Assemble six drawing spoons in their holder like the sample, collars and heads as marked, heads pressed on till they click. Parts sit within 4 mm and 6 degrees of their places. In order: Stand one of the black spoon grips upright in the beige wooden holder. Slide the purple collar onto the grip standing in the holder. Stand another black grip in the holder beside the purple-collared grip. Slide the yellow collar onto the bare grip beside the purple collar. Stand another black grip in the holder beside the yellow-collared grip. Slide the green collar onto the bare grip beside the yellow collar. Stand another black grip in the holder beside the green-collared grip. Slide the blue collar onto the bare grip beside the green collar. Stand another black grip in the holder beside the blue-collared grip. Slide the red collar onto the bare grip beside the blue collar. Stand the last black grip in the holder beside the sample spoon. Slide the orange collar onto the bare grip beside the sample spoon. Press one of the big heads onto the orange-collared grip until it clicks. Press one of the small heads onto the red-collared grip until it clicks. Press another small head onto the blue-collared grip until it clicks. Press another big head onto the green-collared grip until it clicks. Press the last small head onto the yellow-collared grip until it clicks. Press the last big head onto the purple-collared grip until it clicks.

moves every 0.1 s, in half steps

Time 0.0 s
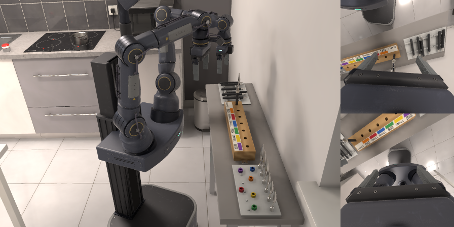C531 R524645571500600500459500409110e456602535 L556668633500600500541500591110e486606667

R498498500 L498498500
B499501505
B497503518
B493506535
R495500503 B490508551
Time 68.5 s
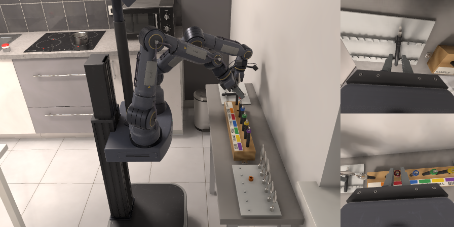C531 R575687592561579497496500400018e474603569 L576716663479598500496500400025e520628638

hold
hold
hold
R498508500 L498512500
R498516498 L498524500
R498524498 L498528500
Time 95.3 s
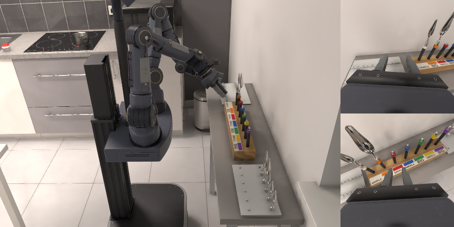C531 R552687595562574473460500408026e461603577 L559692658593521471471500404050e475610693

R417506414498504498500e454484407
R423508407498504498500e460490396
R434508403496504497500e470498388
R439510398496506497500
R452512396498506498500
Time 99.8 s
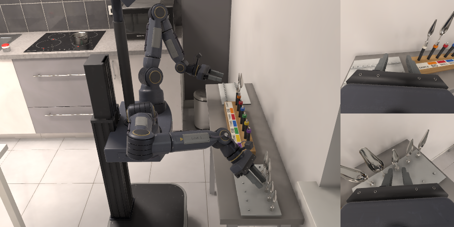C531 R575719477565565459447500415026e464665475 L559692658593521472471500404050e475610693

R518522493
R516516491
R512512492
R510508492
R505504497
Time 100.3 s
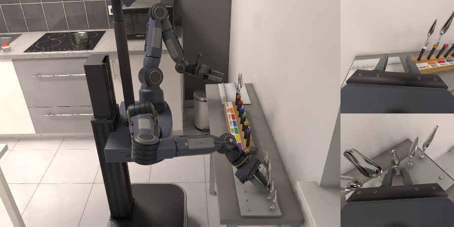C531 R578723475564565459447500415026e468669475 L560692658593522472471500404050e475610693

hold
hold
R498496502500500500475
hold
hold
hold
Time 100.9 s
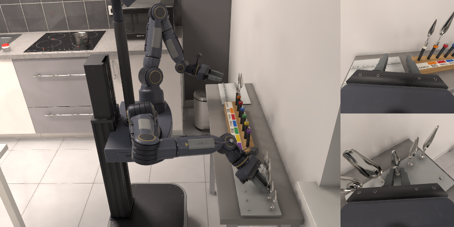C531 R579723475564565459447500415013e468669475 L560692658593521472471500404050e475610693

hold
hold
hold
hold
R498480502
R495460503
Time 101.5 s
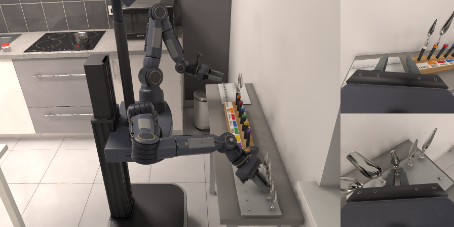C531 R579721475565565459447500415013e468669475 L560692658593522472471500404050e475610693

R485444513
R468438528
R451434549
R441436568
R439438581
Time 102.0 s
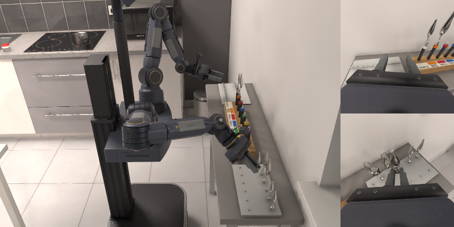C531 R570707484565564459447500415013e461656478 L560692658593521472471500404050e475610693

R443440589
R451438590
R455438593
R459436592
R460436588
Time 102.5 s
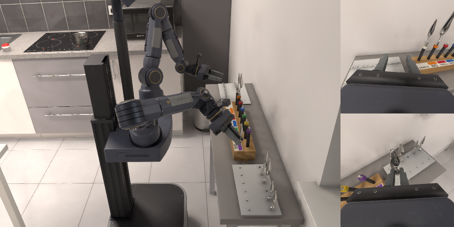C531 R557691507565564459447500415013e457640486 L560692658593521472471500404050e475610693

R468448567
R477462544e499480514
R487480522
R494492507
hold
hold
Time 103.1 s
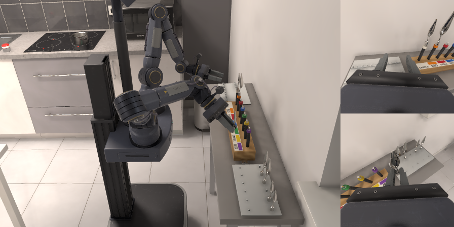C531 R552683518564565459447500415013e457634489 L560692658593521472471500404050e475610693

hold
R498496500
R498488498500502498500
R497476495500504500500
R495462493500506500500e489482514
R493450493500508500500e483474521
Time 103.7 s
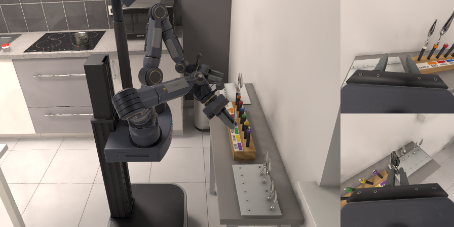C531 R552677516563565457444500417013e456633491 L560692658593521472471500404050e475610693

R493438494498510500500e482466529
R490424498498512500500e480460537
R489414506500512500500e478452547
R489408514500510500500e478448557
R491408525500510500500e483444566
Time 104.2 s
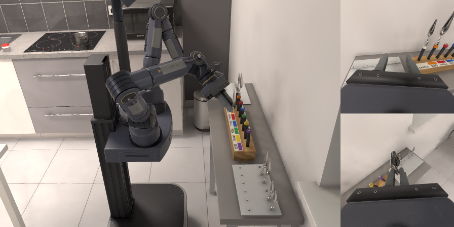C531 R550656517559565451436500423013e451622501 L560692658593521472471500404050e475610693

R492414539500508500500e488446571
R496422552500506498500e496450573
R502434562e504456570
R506446571e515460568
R511462578e522468562
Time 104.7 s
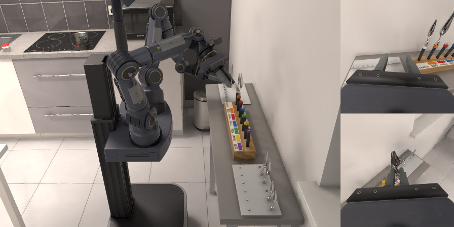C531 R550639533557565449433500425013e450609520 L560692658593521472471500404050e475610693

R517476585500496500500
R521490588500494500500
R525506589500492500500e540484547
R527520587500490500500e547490538
R530534584500490500500e554494533
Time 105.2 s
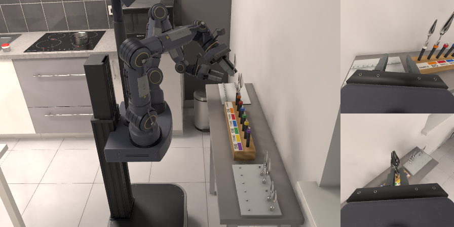C531 R557640556560565453438500421013e460604533 L559692658593521472471500404050e475610693

R528542585500490500500e557496530
R525548579500490500500e560502524
R524556574500490500500e563506519
R521560566500490498500e566512515
R518562561502492498500e571516512
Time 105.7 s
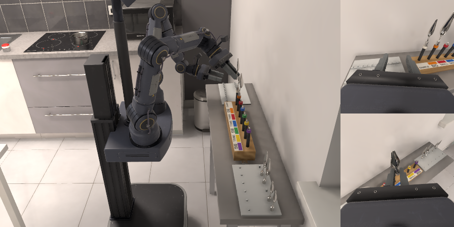C531 R564654575564564457445500417013e476605539 L560692658593521472471500404050e475610693

R516562554502494500500e574522509
R512562549500494500500e578526508
R509560545e576530507
R507554538e572534506
R504548531e564536505
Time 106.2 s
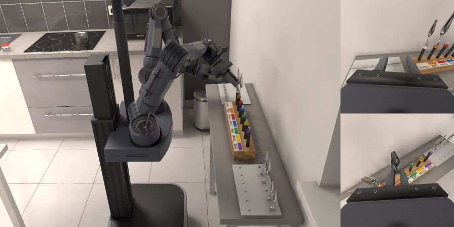C531 R567669587565564459447500415013e496612542 L560692658593521472471500404050e475610693

R501540525e556534503
R500532518e548530504
R500526512e536524503
R500520510e528522504
R499512506e520516502
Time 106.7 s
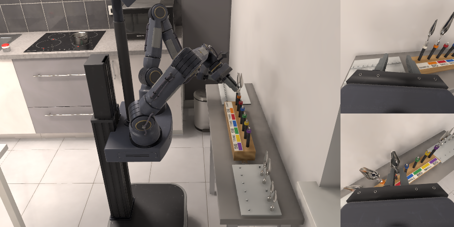C531 R568677592565564459447500415013e507620543 L560692658593522472471500404050e475610693

R497506504
R498502500502502500500
R498500500
R498498500500500500500
hold
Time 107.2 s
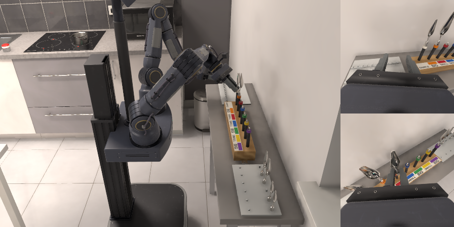C531 R568678592564565459447500415013e509621543 L560692658593521472471500404050e475610693

hold
R500498498
R505500497
R515520495
R526542495
R525544497
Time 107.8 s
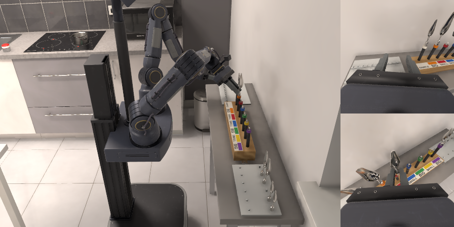C531 R571682592564565459447500415013e511622544 L560692658593521472471500404050e475610693

R517532497
R509516498
hold
hold
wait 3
R496500497
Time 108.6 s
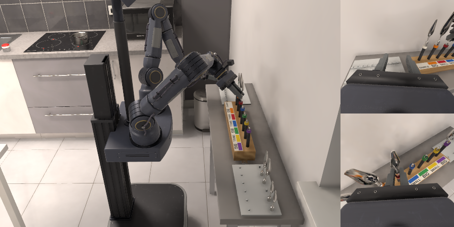C531 R574686591564565459447500415013e514624544 L560692658593521472471500404050e475610693

hold
hold
R498498498
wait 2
R498504500
R498512500
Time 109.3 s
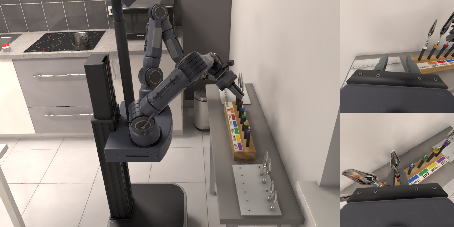C531 R574687591564565459447500415013e514624544 L560692658593521472471500404050e475610693

R498516500
R498518500e512512500
R498520498502500502500
R499524496503500505500
R497522495503500507500
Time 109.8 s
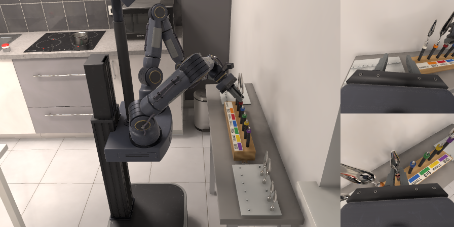C531 R574691591564565460447500415013e515626544 L559692658593521472471500404050e475610693

hold
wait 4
R496506499500500502500
R496500499498500500513
R496498499
R496498497500500500500
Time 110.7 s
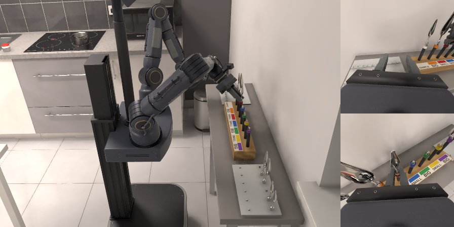C531 R574691591564565459447500415013e515626545 L560692658593521472471500404050e475610693

hold
hold
hold
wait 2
R489490506
R476480509
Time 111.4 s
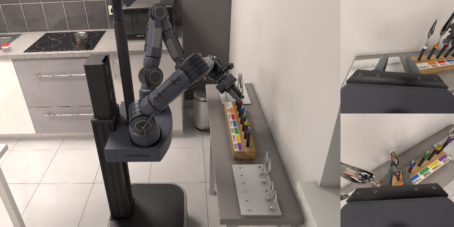C531 R573691591564565459447500415026e515626545 L560692658593521472471500404050e475610693

R461478492
R452486464
R449502428e455476442
R454514403e441476427
R463520389e430476425
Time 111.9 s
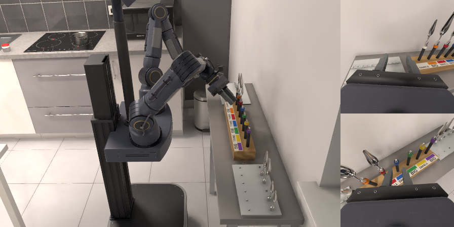C531 R563688582565565459447500415026e505620534 L560692658593521471471500404050e475610693

R472522388e422476431
R478524385e416478440
R484526387e416480452
R490526386e418482463
R495526385
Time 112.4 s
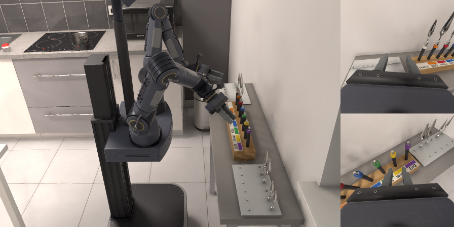C531 R557696550565565459447500415026e483614520 L560692658593521471471500404050e475610693

R499526385
R503526386
R507526385
R511524386
R513524386
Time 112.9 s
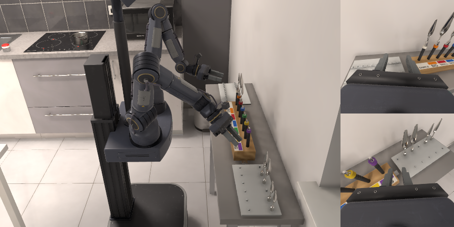C531 R559702522564565459447500415026e470612517 L560692658593521471471500404050e475610693

R514526389
R518526389
R521526388
R525526389
R526526391
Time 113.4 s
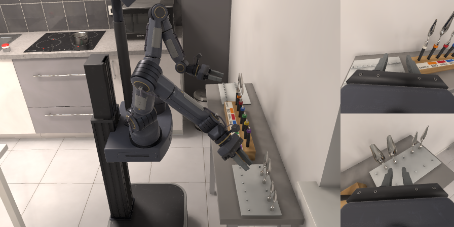C531 R564710493564565459447500415026e472617509 L560692658593522471471500404050e475610693

R530528392498500498500
R530528400
R528526422
R522518453
R513508478
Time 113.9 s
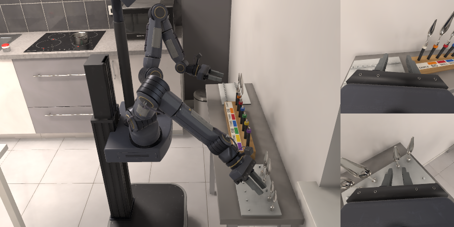C531 R572718467565564459447500415026e477627499 L560692658593522472471500404050e475610693

hold
R500496502
hold
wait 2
R499498504
R501498504
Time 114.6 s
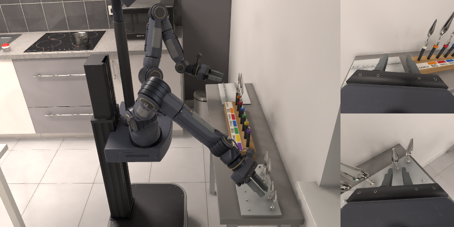C531 R573718467565564459447500415026e478628499 L560692658593521472471500404050e475610693

hold
hold
hold
R505506497
R514514493
R518518489
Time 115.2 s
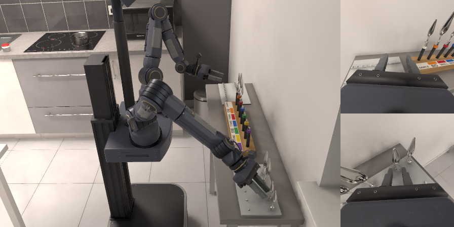C531 R576720466565564459447500415026e479629498 L560692658593521472471500404050e475610693

R516514489
R510512492
R507508493
R505504497
hold
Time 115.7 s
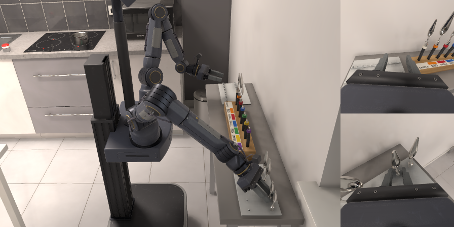C531 R579723464565564459447500415026e482633496 L560692658593521472471500404050e475610693

hold
R498498502500500500474
hold
hold
hold
hold
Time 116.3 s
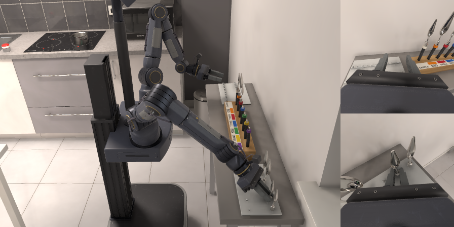C531 R579723464565564459447500415013e482633496 L560692658593521472471500404050e475610693

hold
hold
hold
hold
R498478500
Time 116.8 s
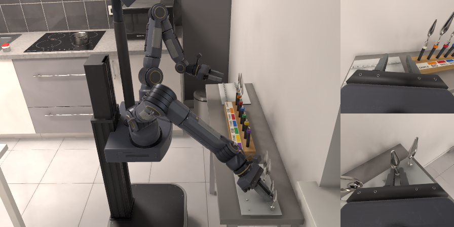C531 R579723464565564459447500415013e482633496 L560692658593521472471500404050e475610693

R495460503
R485450523
R470450545
R459452571
R453458590
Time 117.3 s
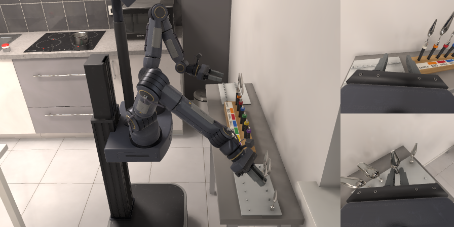C531 R572710474565564459447500415013e477623504 L560692658593521472471500404050e475610693

R455462603
R458466608
R464468609
R470468610
R475468613
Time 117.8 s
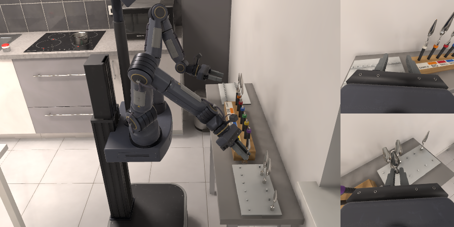C531 R563703499565564459447500415013e468612516 L560692658593521472471500404050e475610693

R479468616
R487470614
R493468615
R499468614
R504470613
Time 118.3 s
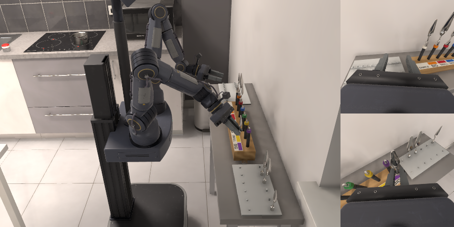C531 R561694532565564459447500415013e469610521 L560692658593521472471500404050e475610693

R511470617
R518470612500502500500
R524470611
R529472608
R535476607e596530540
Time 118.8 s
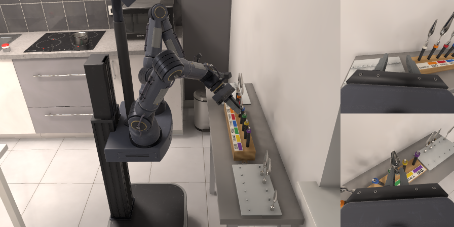C531 R567687562564564458446499416013e490614525 L560692658593522472471500404050e475610693

R539482600e590532547
R534496574
R525504550
R512506521
hold
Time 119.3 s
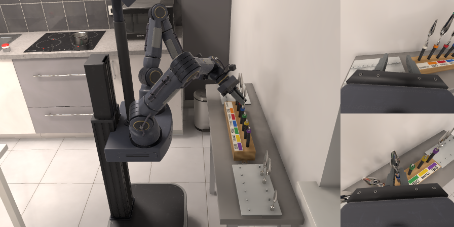C531 R574686576564564458446499416013e506620535 L560692658593521472471500404050e475610693

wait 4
R496498497
hold
hold
R498500498
hold
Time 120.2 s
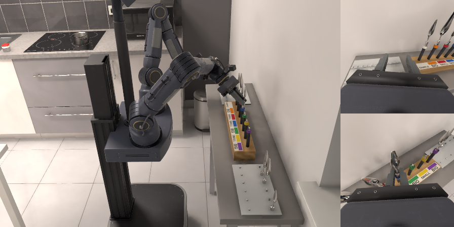C531 R574686576564564458446500416013e505620534 L560692658593521472471500404050e475610693

hold
R498506500
R496514501502500502500
R496518499
R498518500
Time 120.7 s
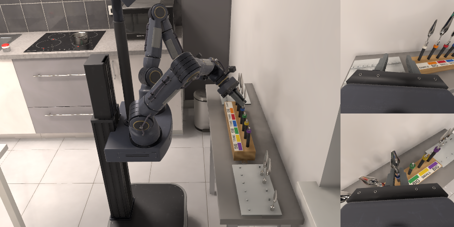C531 R573688576564564459446500416013e506621534 L559692658593521472471500404050e475610693

R498528498504500503500
R499536496505500507500
R497534493
hold
hold
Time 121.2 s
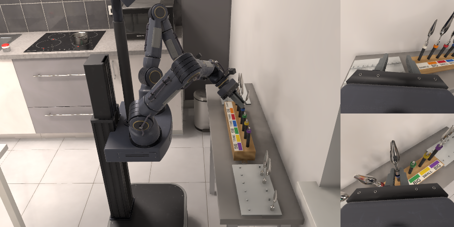C531 R573690576564565459446501416013e507621534 L559692658593521472471500404050e475610693

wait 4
R499522496503500507500
R499524496
R497528495502500509500
R497530495
R497532495504500509500
hold
hold
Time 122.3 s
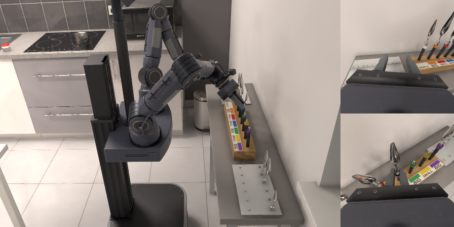C531 R573692576564565460446501416013e507622534 L559692658593521472471500404050e475610693

hold
hold
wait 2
R496512497500500502500
R496502499498500498521
R496500497
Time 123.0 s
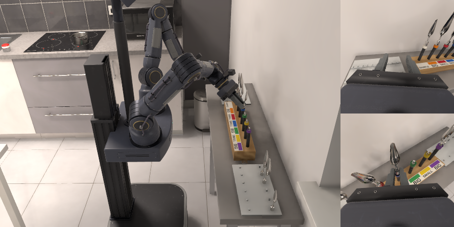C531 R573691576565564459446501416013e507622535 L560692658593521472471500404050e475610693

hold
hold
hold
hold
R498498500
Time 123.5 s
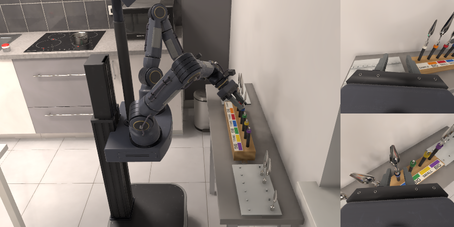C531 R573692576565565459446501416034e507621535 L560692658593521472471500404050e474610693

R500492500498496498500
R500486500497488493500
R502476498496480489500e478490479
R504468499495474487500e467488471
R504464499495470485500e459484471
